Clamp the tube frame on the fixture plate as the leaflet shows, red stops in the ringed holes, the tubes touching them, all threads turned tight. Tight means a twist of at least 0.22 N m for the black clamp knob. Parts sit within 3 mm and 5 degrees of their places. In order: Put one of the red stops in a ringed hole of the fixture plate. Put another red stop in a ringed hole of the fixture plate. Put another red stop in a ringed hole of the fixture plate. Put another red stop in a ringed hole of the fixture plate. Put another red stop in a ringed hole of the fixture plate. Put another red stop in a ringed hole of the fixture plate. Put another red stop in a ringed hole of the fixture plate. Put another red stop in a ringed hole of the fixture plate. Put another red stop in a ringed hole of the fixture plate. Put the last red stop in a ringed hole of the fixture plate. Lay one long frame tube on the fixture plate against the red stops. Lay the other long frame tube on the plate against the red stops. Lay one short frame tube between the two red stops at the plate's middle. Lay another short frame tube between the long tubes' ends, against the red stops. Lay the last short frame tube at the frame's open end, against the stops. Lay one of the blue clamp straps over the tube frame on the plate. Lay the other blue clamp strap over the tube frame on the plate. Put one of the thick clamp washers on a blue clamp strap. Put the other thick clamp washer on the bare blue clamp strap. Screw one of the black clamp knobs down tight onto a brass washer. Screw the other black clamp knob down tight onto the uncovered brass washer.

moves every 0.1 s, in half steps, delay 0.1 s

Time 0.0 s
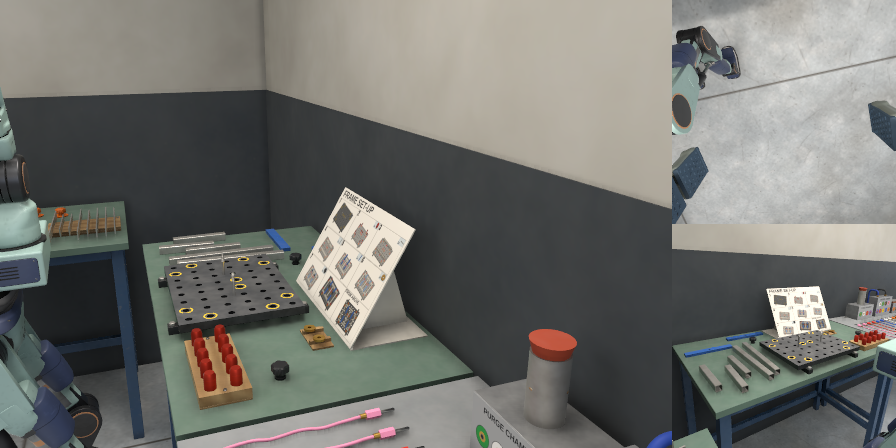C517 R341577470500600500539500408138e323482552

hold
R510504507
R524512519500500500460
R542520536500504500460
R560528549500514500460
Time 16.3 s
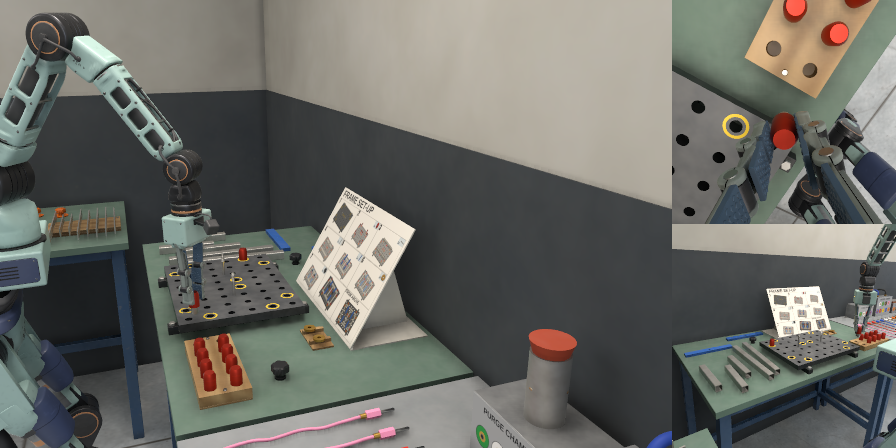C517 R422628560500600499458499409023e364492567

R474500602
R474500602
R474500602
R474502602
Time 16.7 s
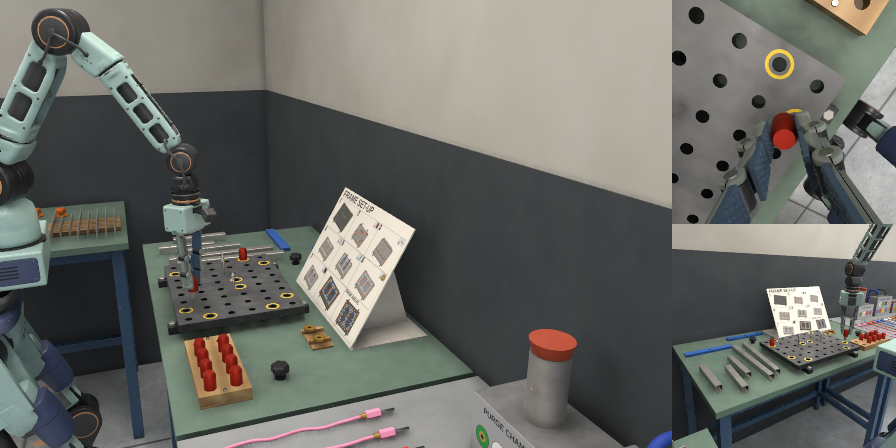C517 R416628582500600499458499409023e361490577

R474502602
R472500601
R472500601
R474500602
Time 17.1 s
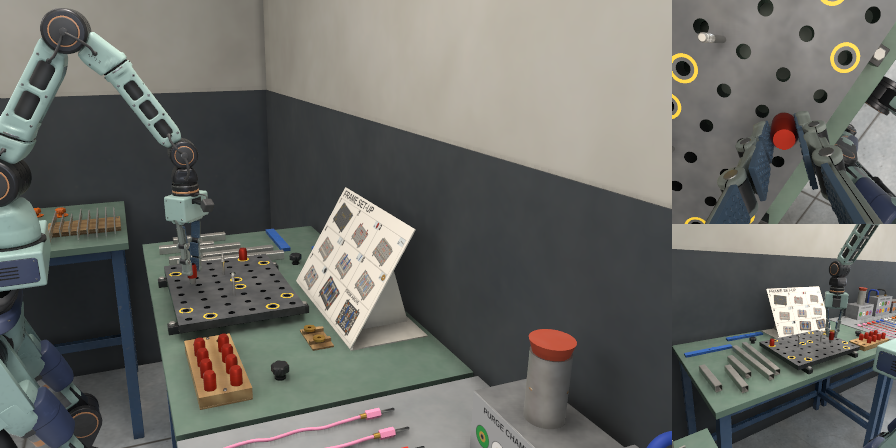C517 R411629602500600499458499409023e359490587

R474502602
R473502599
R472504601
R473506599e504516540
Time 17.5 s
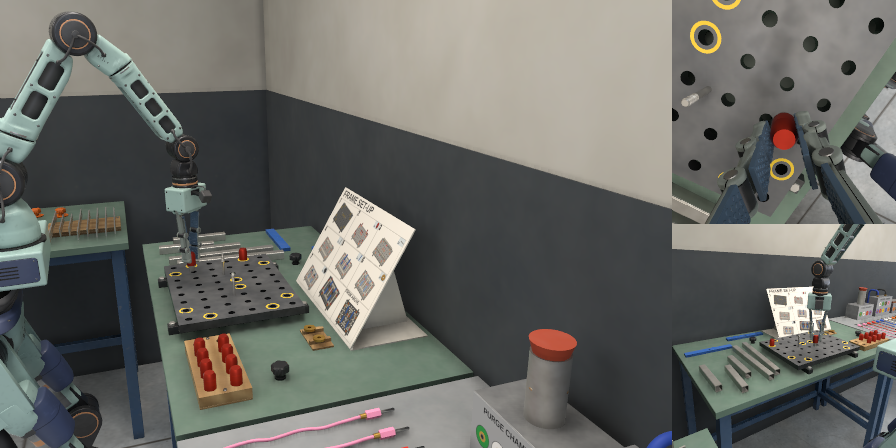C517 R405629627500600499458499409023e358491597

R475508595
R479512579
R483514563
R490516540
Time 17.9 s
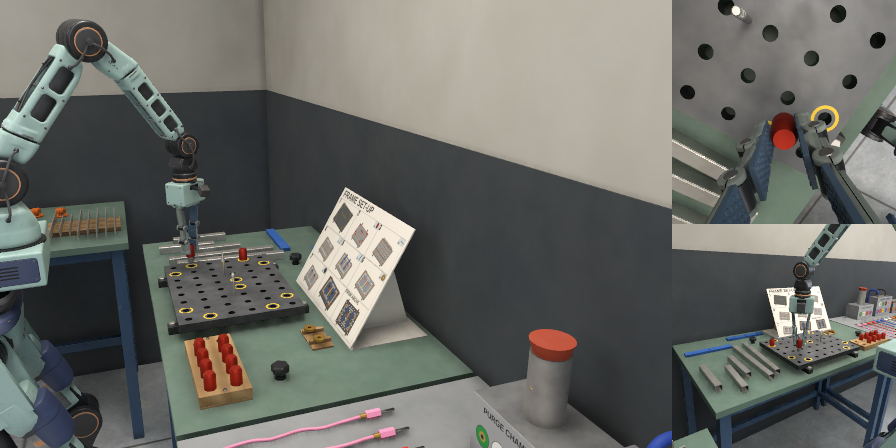C517 R399631647500600499458499409023e359495607

R494516524
R499508511
R498502504
hold
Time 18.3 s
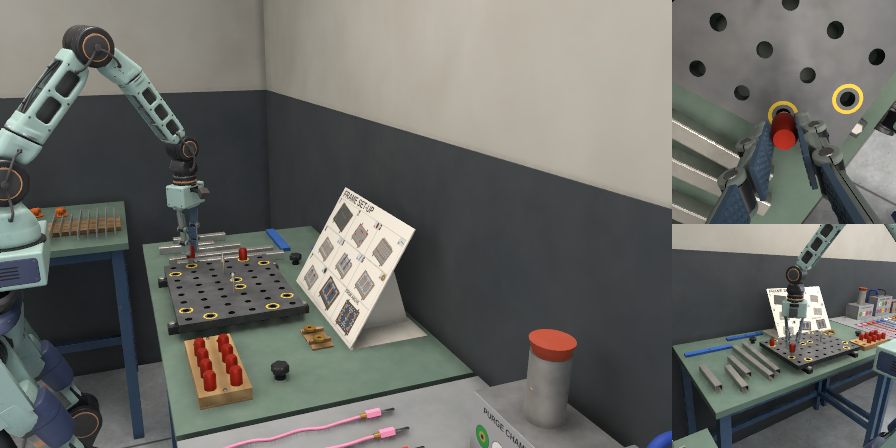C517 R398634654500600499458499409023e360498612

hold
R500504500
R500510500
R502514501
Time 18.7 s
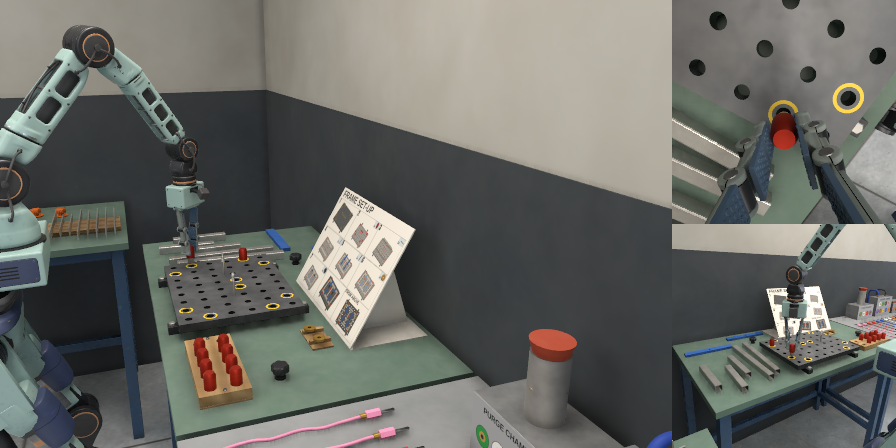C517 R397635654500600499458499409023e360498612

R502516501
R501518498
R499518497
R498516499
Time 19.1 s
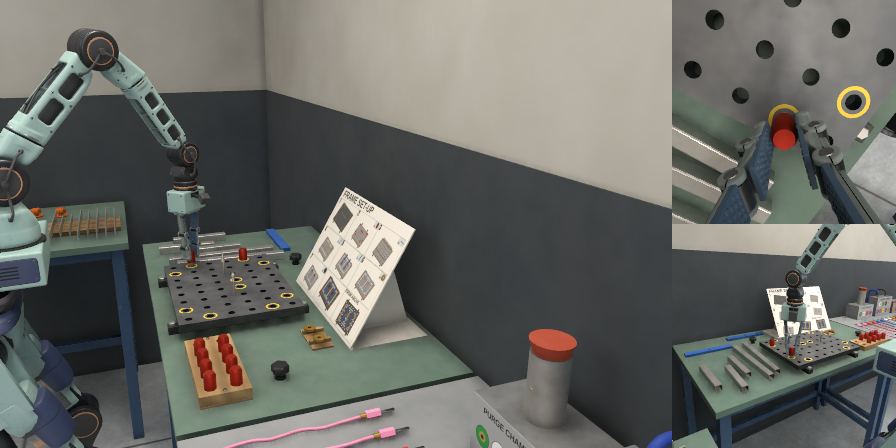C517 R398639654500600499458499409023e362500614

R500512500
hold
hold
R500502500500500500511
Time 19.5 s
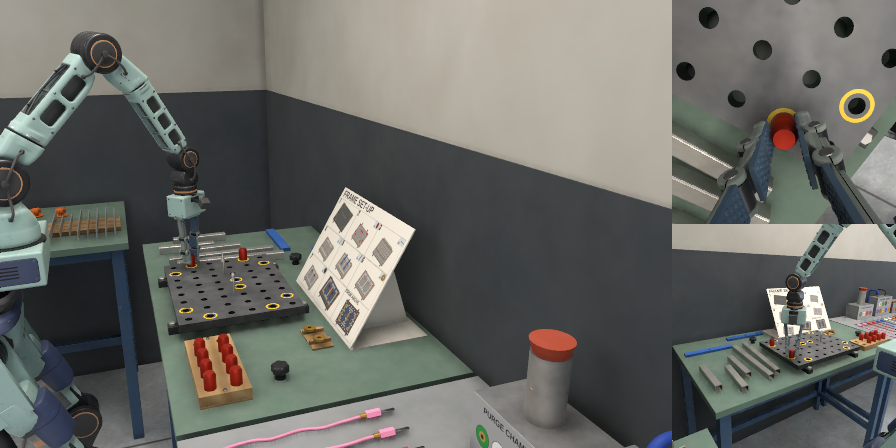C517 R398641654500600499458499409023e363501615

hold
hold
hold
R500496500
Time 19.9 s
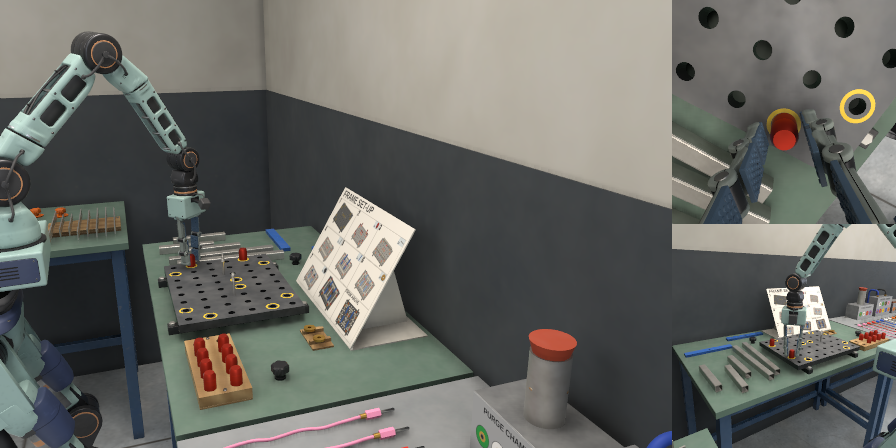C517 R398641654500600499458499409034e363501615

R500480500
R501462498
R503442490
R508432477
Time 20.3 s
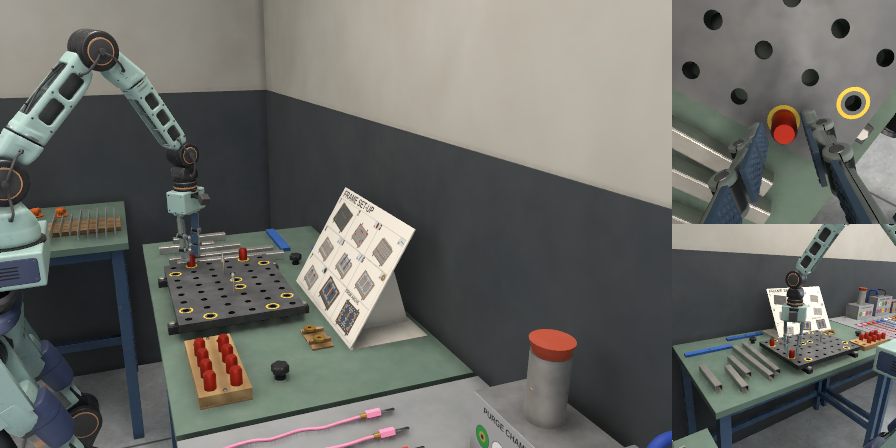C517 R398637654500600499458500409034e361499613

R521444448
R532466422
R537488407
R536500404
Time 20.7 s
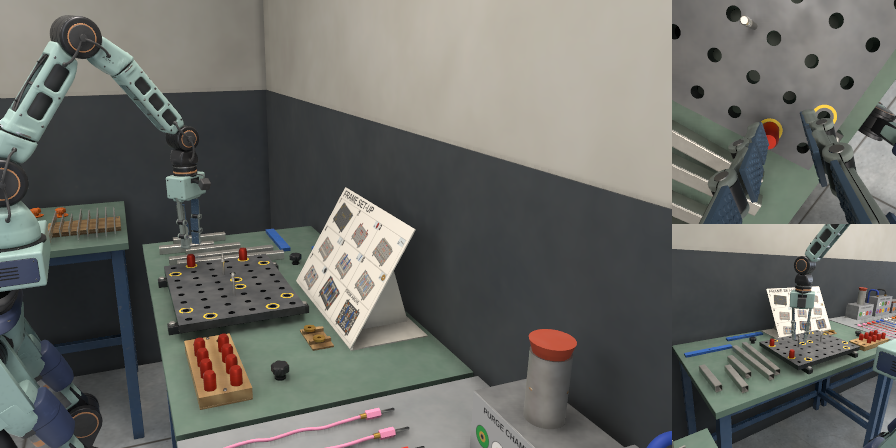C517 R402625643500600500458500409034e357492603

R536506404
R536506404
R536506404
R538506405
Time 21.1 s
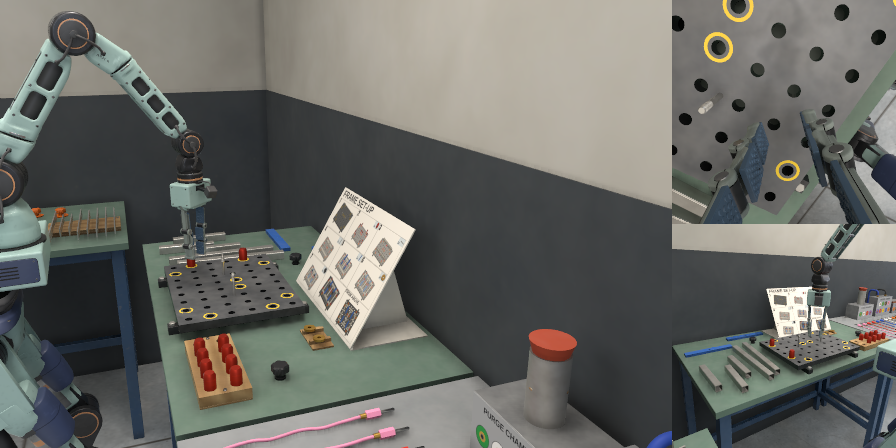C517 R410626621500600500458500409034e359491593

R537506402
R537506402e520504454
R536506404
R536506404
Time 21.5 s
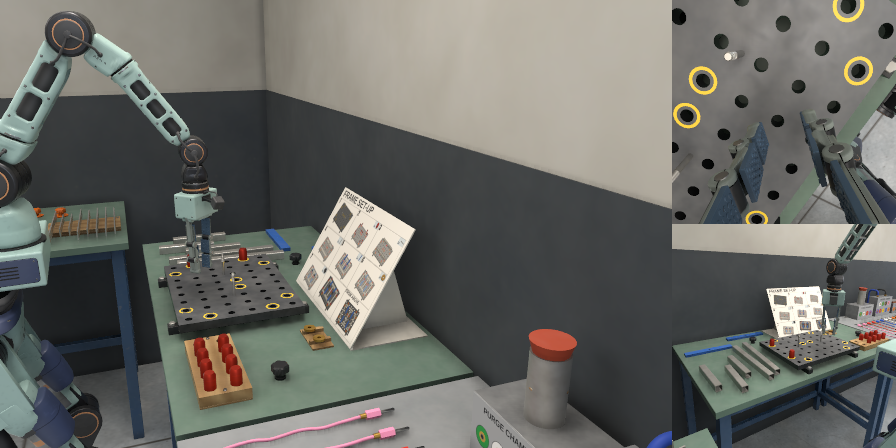C517 R418627600500600500458500409034e363491584

R536506406
R536506404
R536506404
R538506405
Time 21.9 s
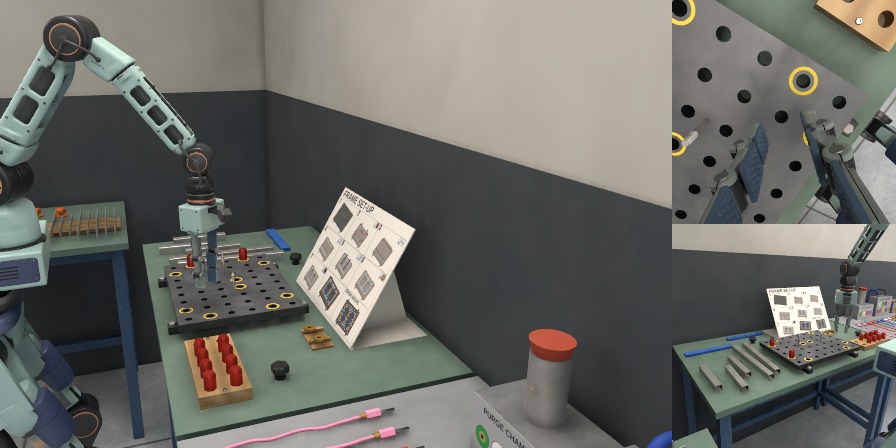C517 R426629579500600500458500409034e367494575

R536508404
R536510404
R536512406
R535512412
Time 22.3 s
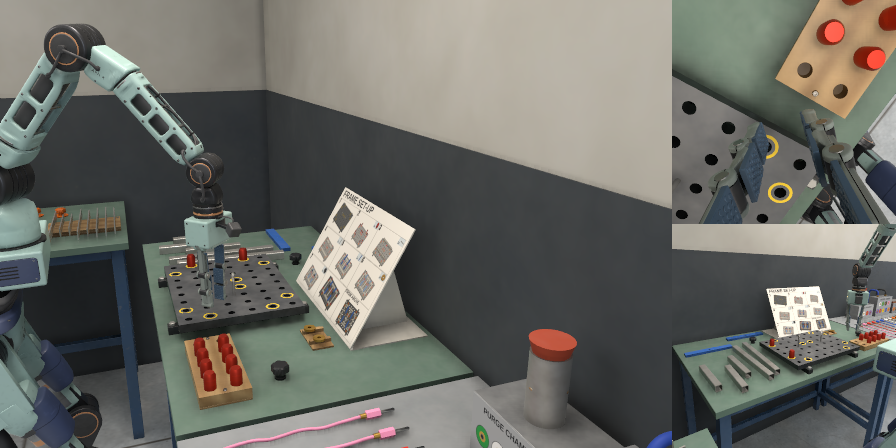C517 R434630557499600500458500409034e373499565

R528514424
R521516443
R515518463
R509518478
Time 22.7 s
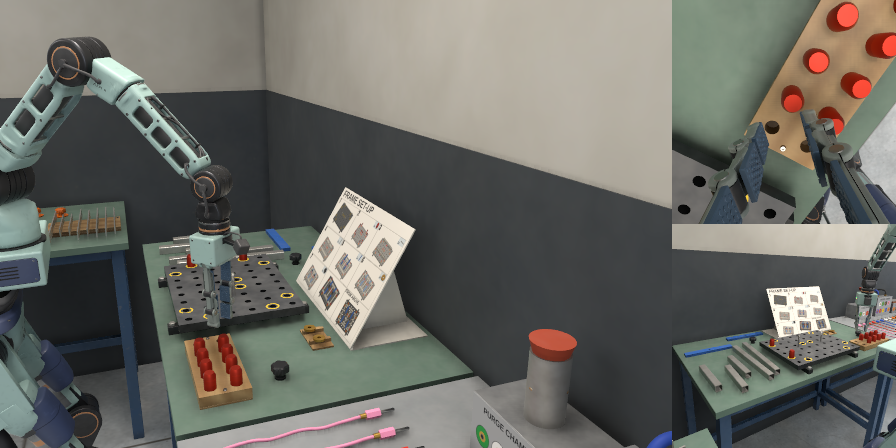C517 R440634541499600500458500409034e377505557

R504512488
hold
hold
hold
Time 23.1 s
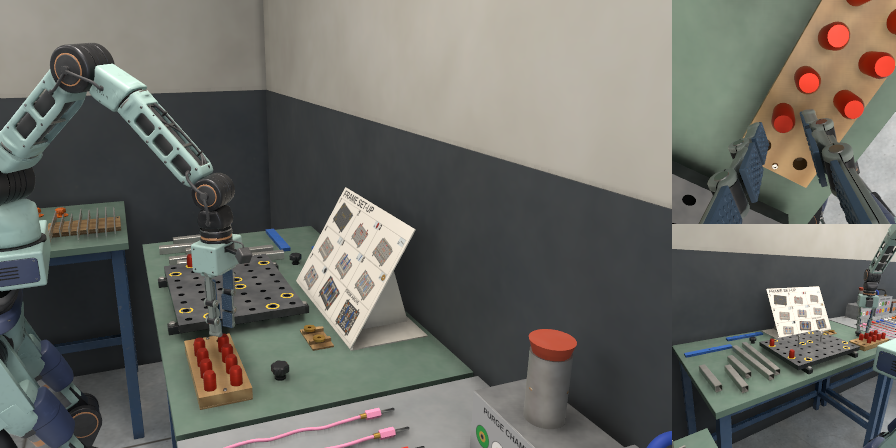C517 R442636538500600500458500409034e379507555

R502514501
R502528501
R500530500
R500522500
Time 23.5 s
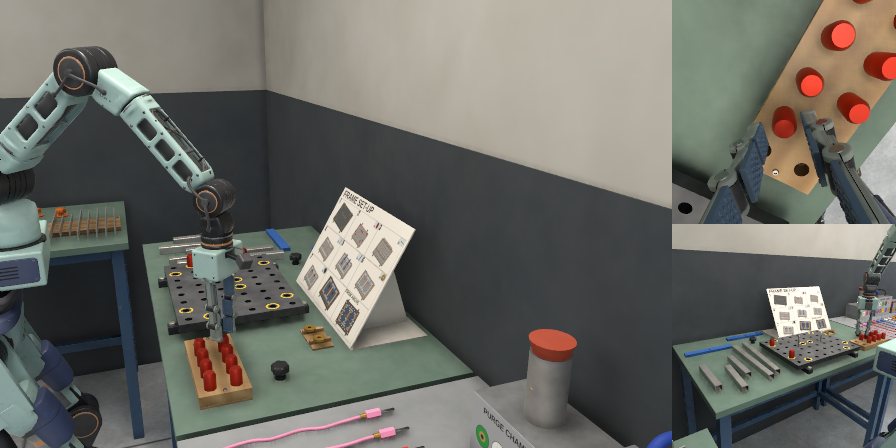C517 R442640538500600500458500409034e380509555

R500518500
R500514500
R500510500
R500508500
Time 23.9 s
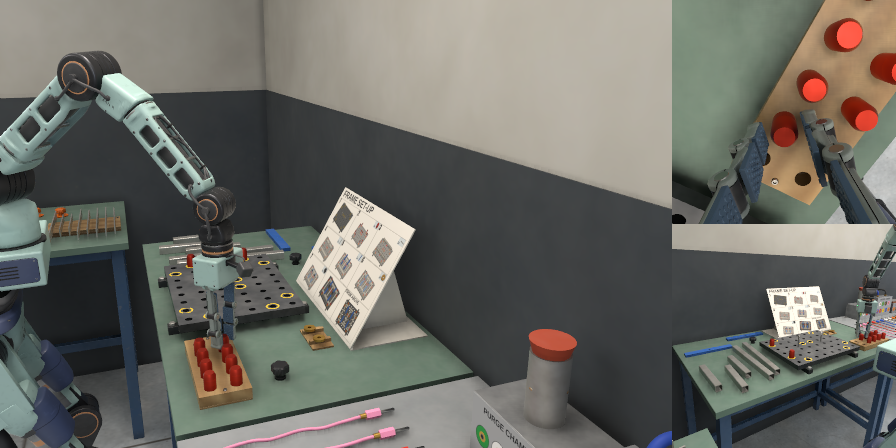C517 R442644538500600500458500409034e382511554

hold
hold
R500500500500500500466
hold
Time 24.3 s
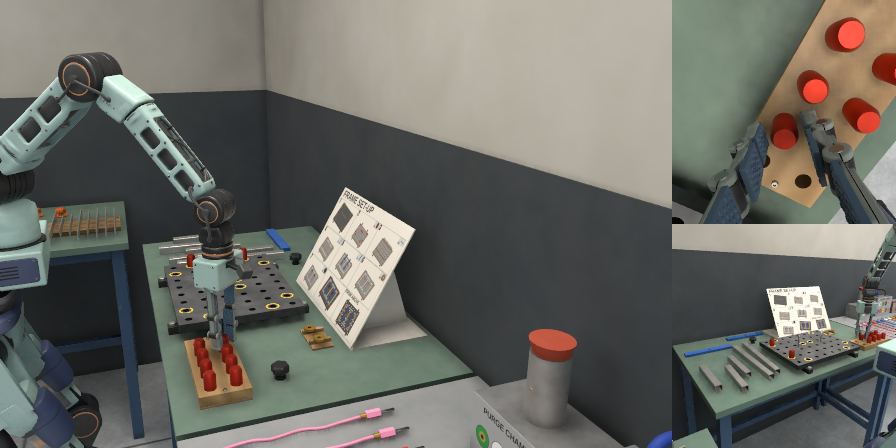C517 R442645538500600500458500409034e383512554

hold
hold
hold
hold
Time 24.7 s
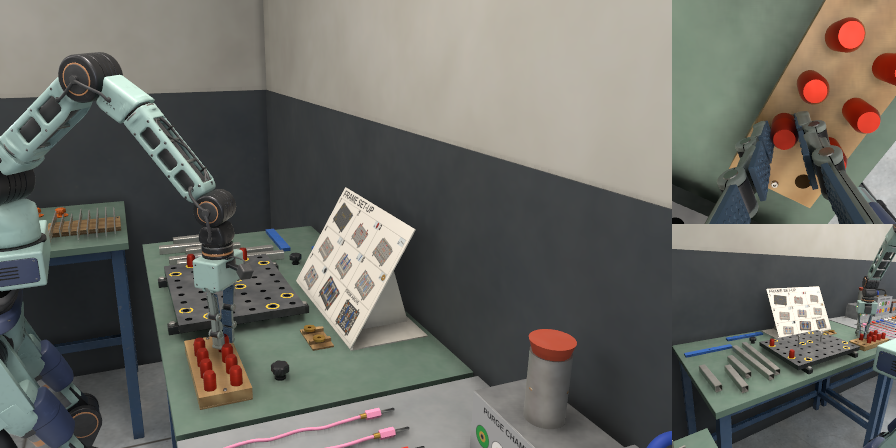C517 R442645538500600500458500409023e383512554

R500480500
R499458502e479478498
R501434507
R502424517
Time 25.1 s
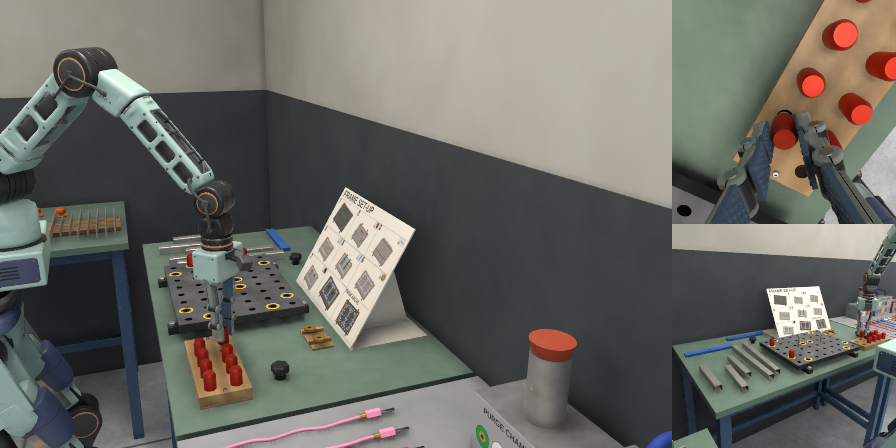C517 R442639538500600499458499409023e380509554

R508428545
R512442572
R514468591
R514490600
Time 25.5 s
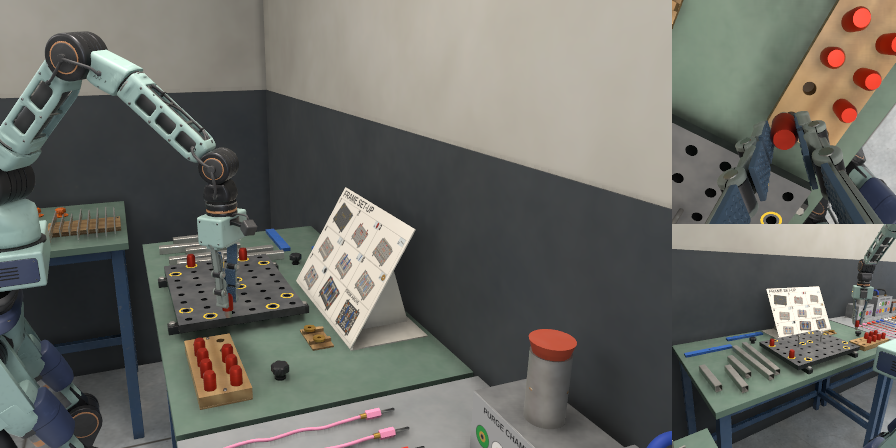C517 R444624550500600499458499409023e375502560

R514502602
R513504604
R512506603503500499500
R510504602
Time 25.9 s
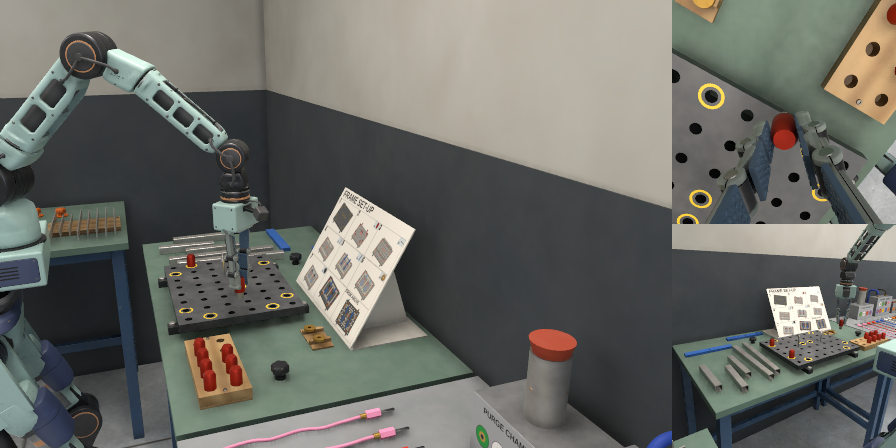C517 R447625572500600499458499409023e377502571

R509504604
R509504604
R507506603500500500500
R505506602
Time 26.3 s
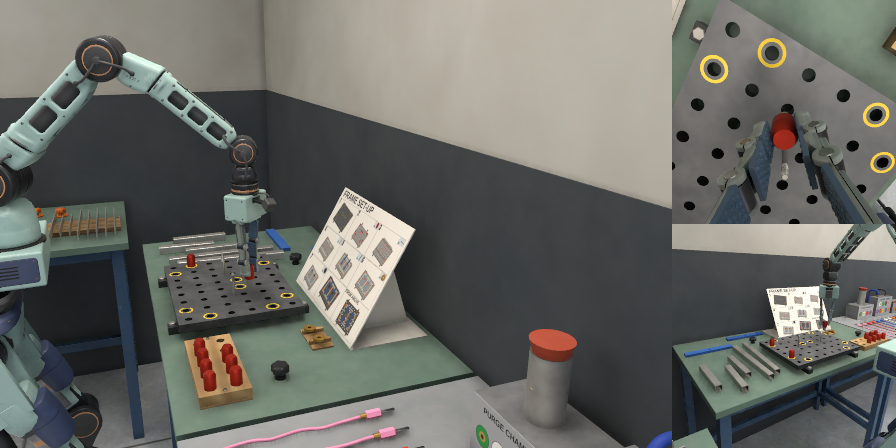C517 R449626592500600500458500409023e379504581

R504504601
R503504603
R502504605e511522544
R500506604
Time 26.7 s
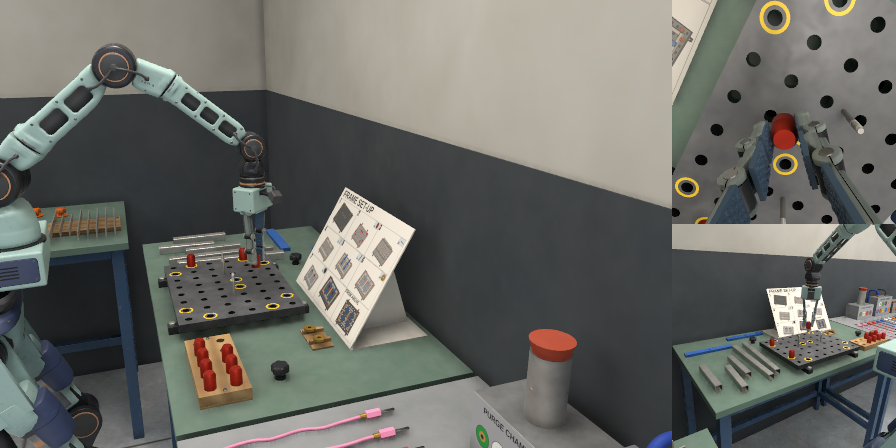C517 R450627618500600500458499409023e381508592

R500506604
R498508603
R497510602
R497512597
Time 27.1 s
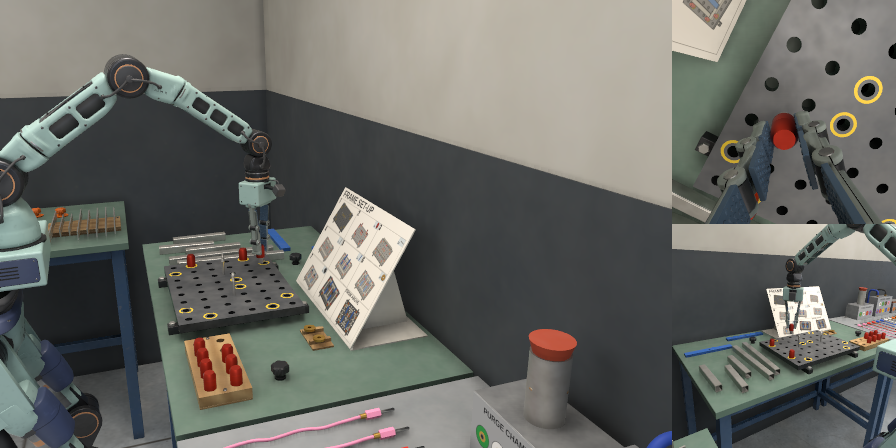C517 R450629641500600499458499409023e383514604

R496514581
R496516563
R498516542
R498518526
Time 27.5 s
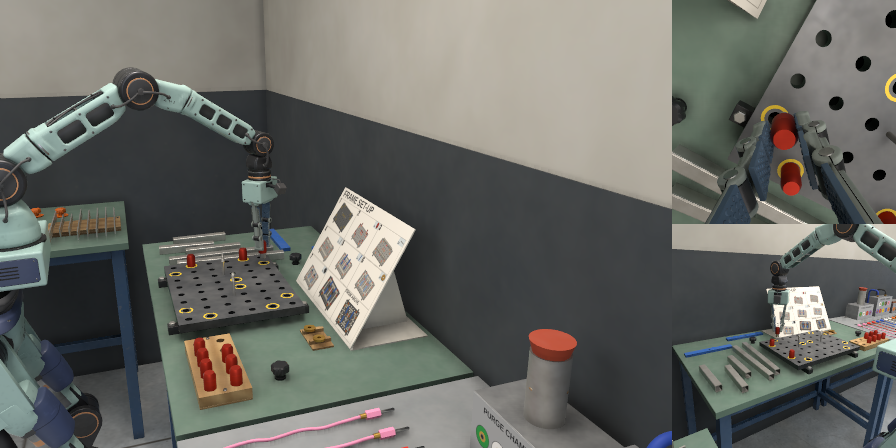C517 R449632657500600499458499409023e384522614

R499510511
hold
R501498498
hold
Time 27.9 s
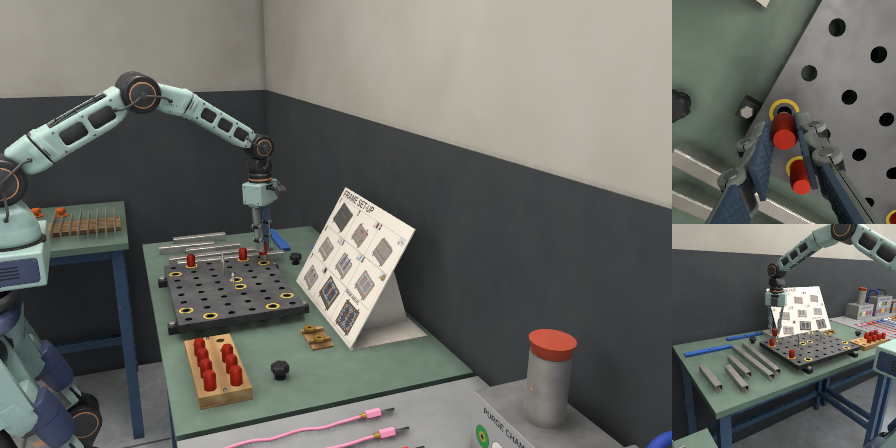C517 R449634660500600500458500409023e384524616

hold
R501504498
R502508496
R502514496
R500516500
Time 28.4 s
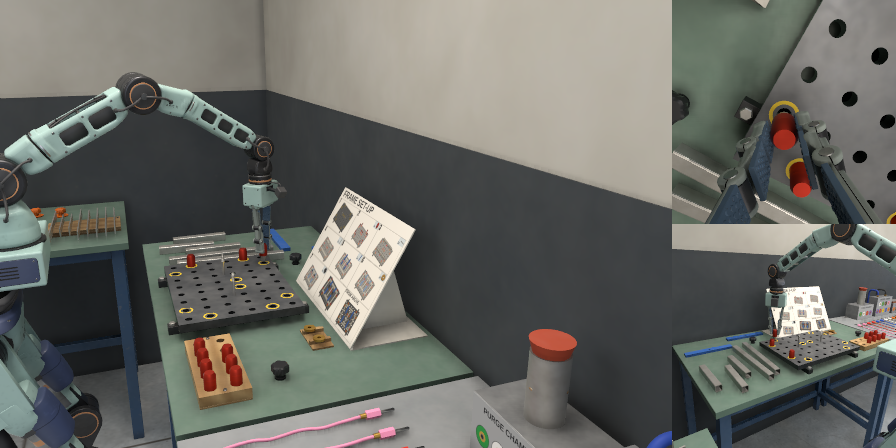C517 R449635660500600500458500409023e385525616

R500518500
R500518500
R500516500
R500512500
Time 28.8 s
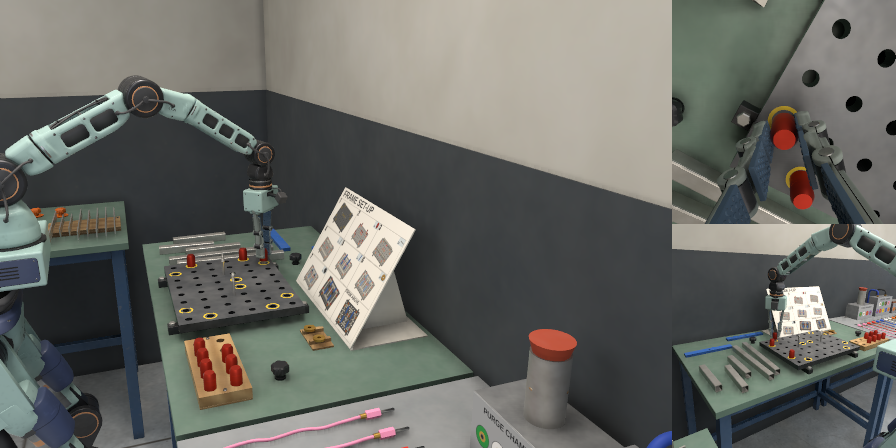C517 R449639659500600500458500409023e386527616

R500506500
hold
hold
R500502500500500500511
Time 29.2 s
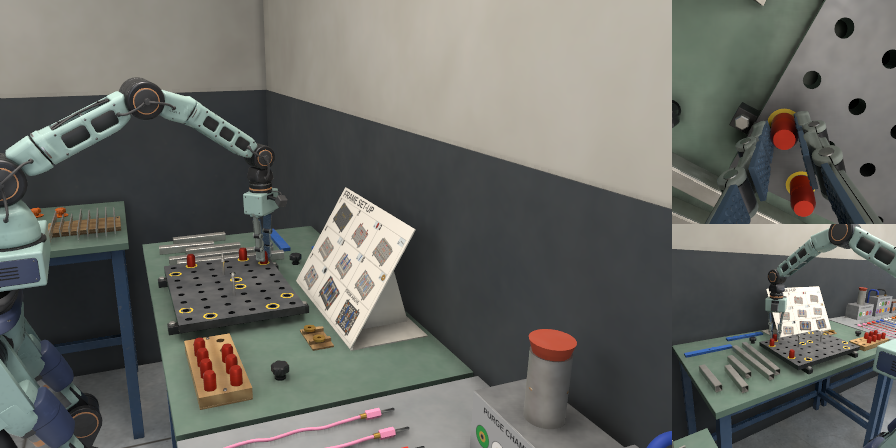C517 R449641659500600500458500409023e386528617

hold
hold
hold
R500488500
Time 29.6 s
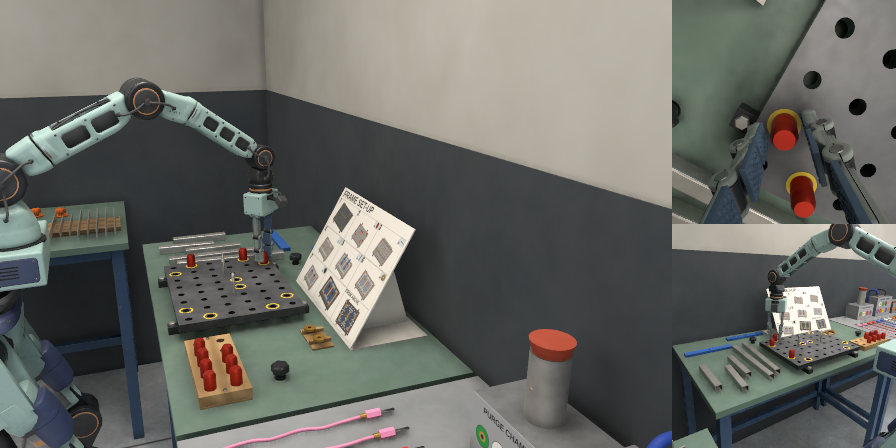C517 R449641659500600500458500409034e386528617

R500470500
R499448493
R499428479
R499428454
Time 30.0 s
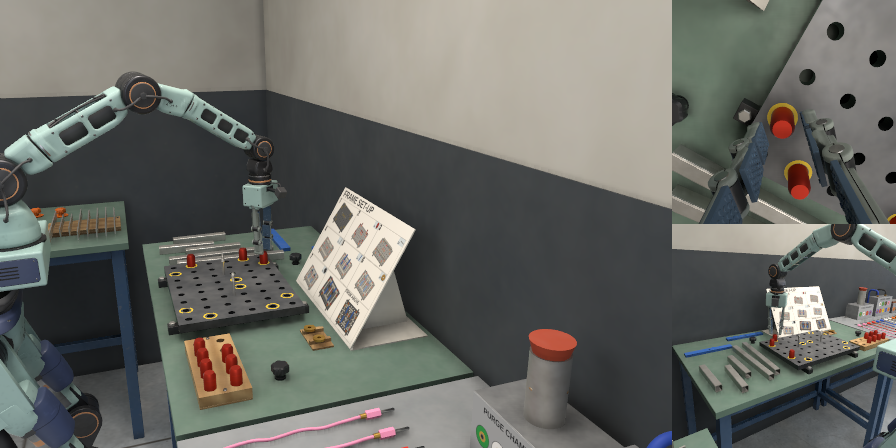C517 R449633658500600500458500409034e385524616

R496444426
R495464405
R494480395
R493492393
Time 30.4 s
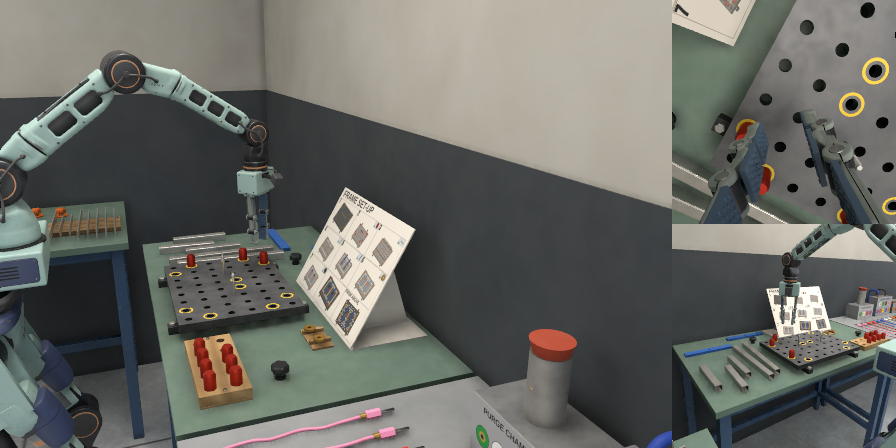C517 R448622641500600500458500409034e380512606

R493498393e492470442
R491502392
R488506392
R488506392
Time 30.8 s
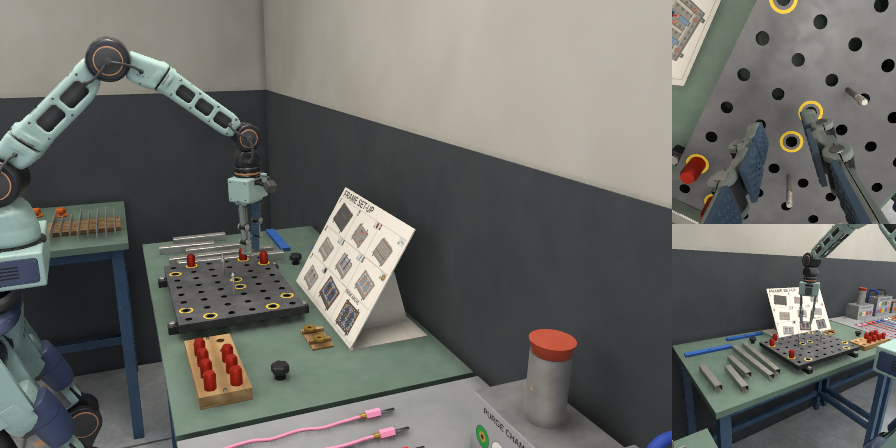C517 R446622617500600500458500409034e377504593

R487506394
R485506395
R483508394
R486508393
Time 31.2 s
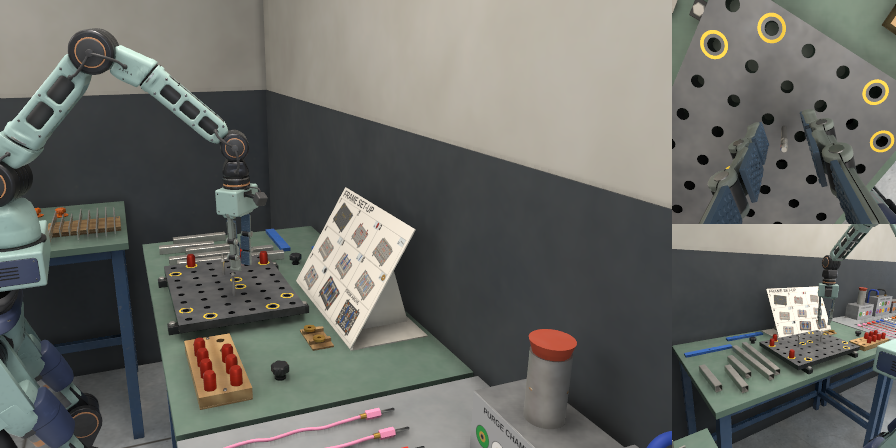C517 R443623594500600500458501409034e375500582

R483508394
R480506395
R479506394
R479506394
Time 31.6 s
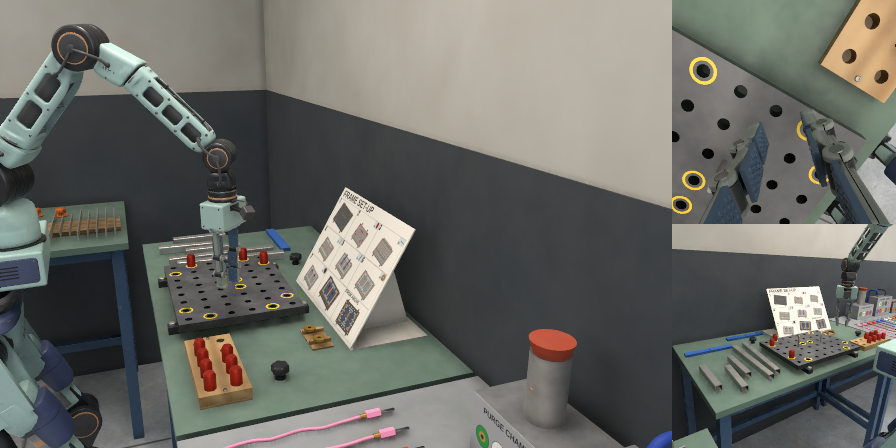C517 R439625570500600500458500409034e372498572

R478508396
R478510396
R475514397e495506450
R478524412e500510453
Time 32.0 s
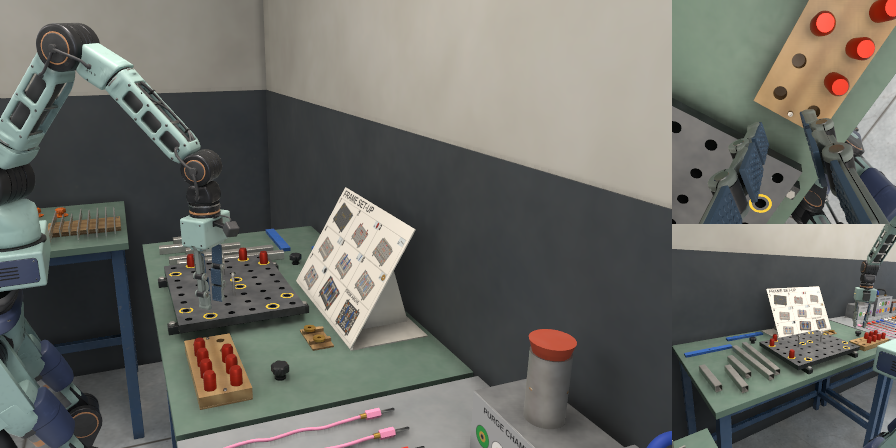C517 R434627547500600501458501409034e370498562

R483532433e508516463
R490536459e512518477
R495534479e514516487
R497524492e510512494
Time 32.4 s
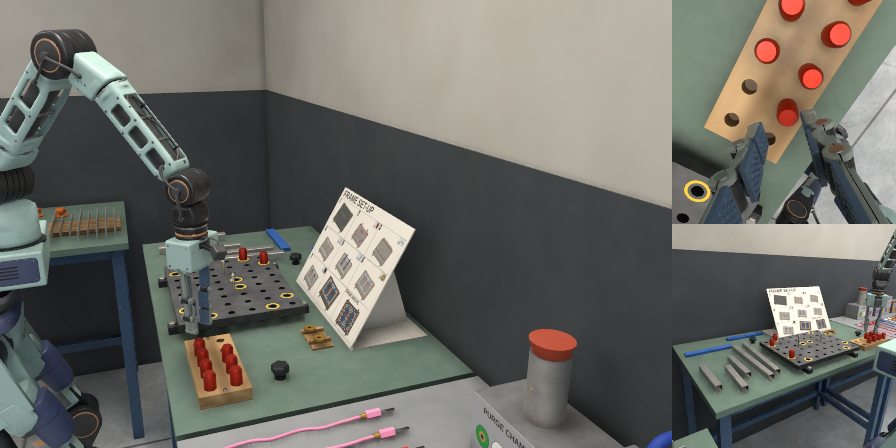C517 R430633534500600501458501409034e371501553

Re504504500
hold
hold
hold
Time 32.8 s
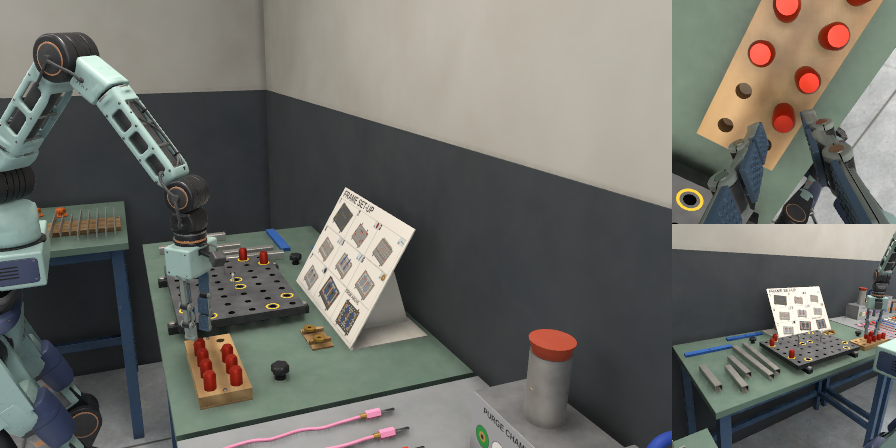C517 R430636533500600500458500409034e373502552

R500514500
R500528500
R500530500
R500524500
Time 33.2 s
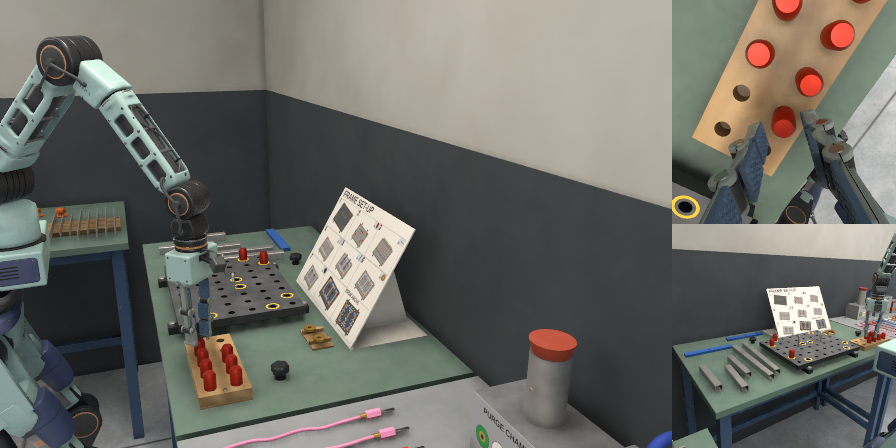C517 R430640534500600500458500409034e374504552

R500518500
R500516500
R500510500
R500506500
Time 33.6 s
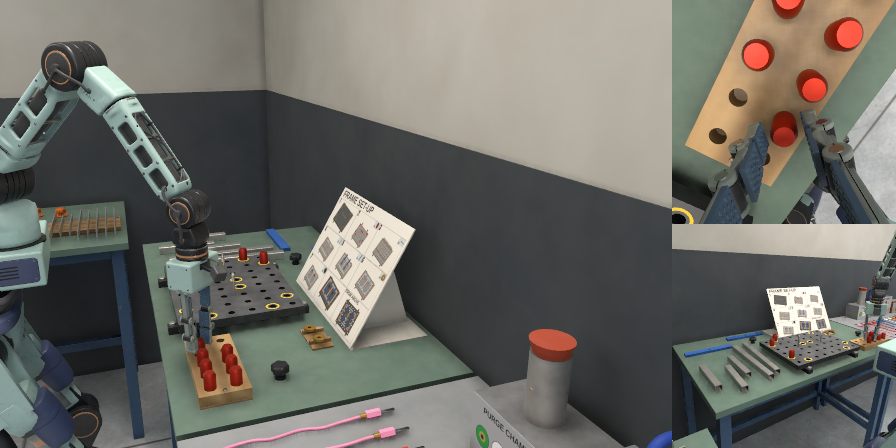C517 R430644534500600500458500409034e377506551

R500504500
hold
hold
R500500500500500500466
